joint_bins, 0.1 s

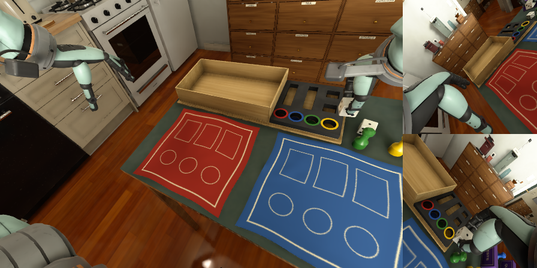R joints 129 47 -91 103 -128 81 -125, 584 7 121, 0 0 -100, 98 20 0, 21, tips 13 20 104, 17 54 105, 3 55 105. L joints -27 83 85 129 131 -107 63, 380 414 197, 0 0 -100, -100 0 0, 81, tips 13 10 103, 18 -89 104, 3 -90 105. Torso joints 93. Base. Head 35 34. Camera 248 52 397, 44 47 -77, 54 -82 -20

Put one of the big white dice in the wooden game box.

128 128 128 129 128 128 129 21 128 128 128 128 128 128 128 128 128 128 127 129 129 129 127 128 255 128 128 128 128 128 128 128 128 128 128 139 132 132 128 128
